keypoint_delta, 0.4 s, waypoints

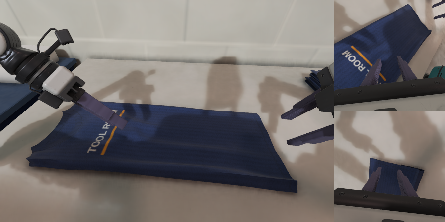R 294 269 238, 4 91 40, -9 40 -91, 52. L -132 285 275, 61 79 4, 64 -46 -61, 52. Base. Head 6 42. Camera 373, 0 67 74, 100 0 0

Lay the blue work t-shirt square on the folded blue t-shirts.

R500500500500500500500500500 L638466462451541478420527442
